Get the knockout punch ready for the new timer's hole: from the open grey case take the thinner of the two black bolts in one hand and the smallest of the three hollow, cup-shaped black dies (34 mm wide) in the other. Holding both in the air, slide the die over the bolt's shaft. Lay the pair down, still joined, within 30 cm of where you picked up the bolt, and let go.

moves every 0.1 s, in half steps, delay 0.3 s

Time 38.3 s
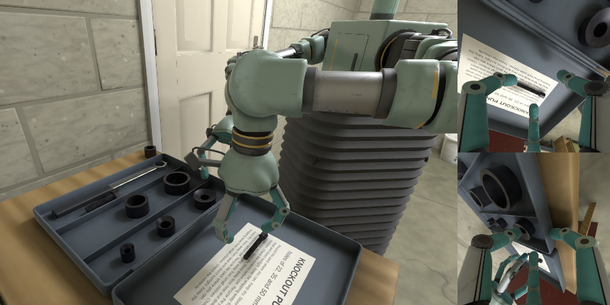C527 R496580371475575438595532502051t500468647i529522647m473516646e514534478 L508579333500600500468500595063t500549647i530483638m469482638e577513315

R472496484i496488498 L492502491500532500500t500487490i495503500m505503500
R475496487i495488498 L494502492499530502500t500490494i496503500m505503500
R480496489i495488498 L494500492499526502500t500493497i496502500m504502500
R485496493i494489498 L495500493500524500500t500495499
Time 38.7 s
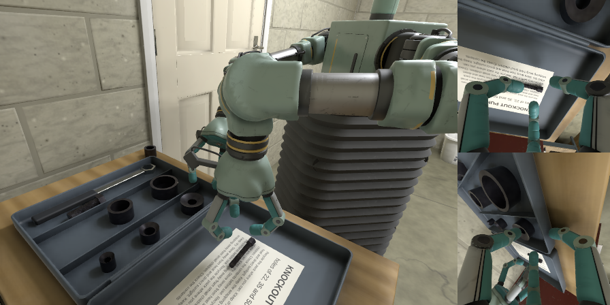C527 R490580368475575438595532501050t500468647i529519647m473516646e516533474 L507580331500600501489499599037t500533636i520488632m480488633e575513316

Lt500496500
R496494499i494491497 L500498500500508500500t500495500
Ri494491497 Lt500497499i499501499m502501499
Ri493491497 Lt500495498i495503497m505503497
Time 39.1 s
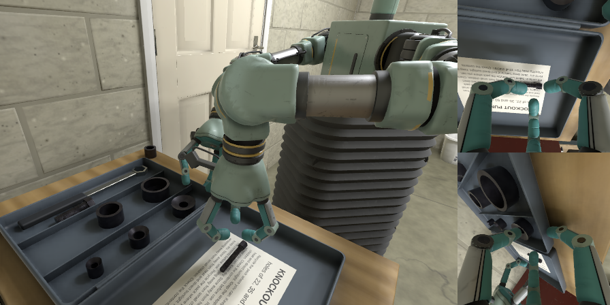C527 R488581366475575438595532501048t500468647i529516647m473516646e516533472 L505580329500600501503499600026t500524633i517490632m483490633e575513316

Lt500499500i499501500m501501500
R499492502i493492497 Lt500497499i496502498m503502498
R502480507 L503498503500504500500t500499501i503499502m497498502
R504464514500500503500i492492497 L503498503500510500500
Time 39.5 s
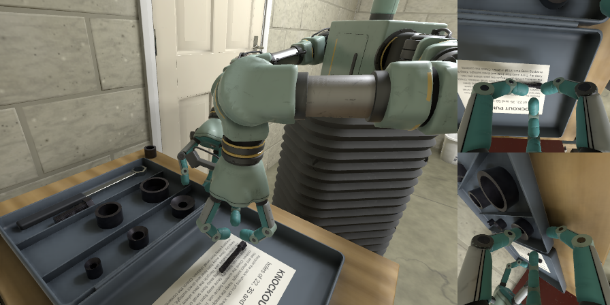C527 R487581366475575438595532501048t500468647i529515647m473516646e516533471 L505580329500600500504500600018t500520632i514492631m486492631e575513316

R497444526502498504500 L505498504500518500500
R481436539506498505500i494497498 L505498504500522500500
R457450561515492507500i500502500 L506498502499526502500
R439470580526488509500i504507502 L505500504499528502500
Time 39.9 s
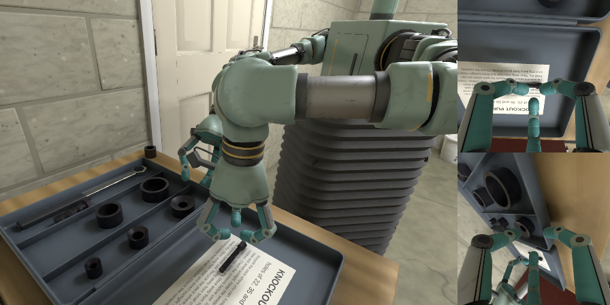C527 R488576368474575439594533502043t500468647i524509645m473516646e515530474 L506581329500600501510499600021t500519632i516491633m484491633e575513316

R427488595532486511500i506507502 L506500502499530502500
R423494600535484514500 L506500505500530500500
R423498600535484514500 L507498504500530500500
R423498600537482512500 L507500504500530500500
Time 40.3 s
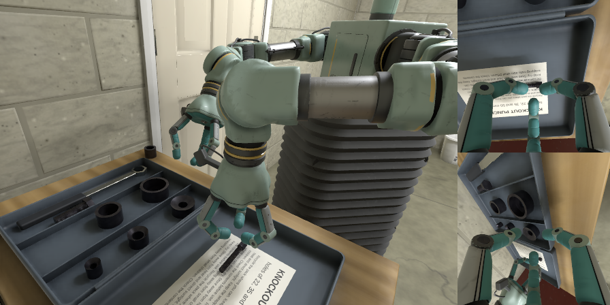C527 R478570380474581447592537512045t500468647i525514646m473516646e511521480 L506581329500600500526500597022t500519632i517491633m483490633e576512316

R424500598536482509500 L506500502498530499500
R425502597538482508500 L506500502498528499500
R430504590535484508500 L505498504500524500500
R438502581530484507500 L505498504500520500500
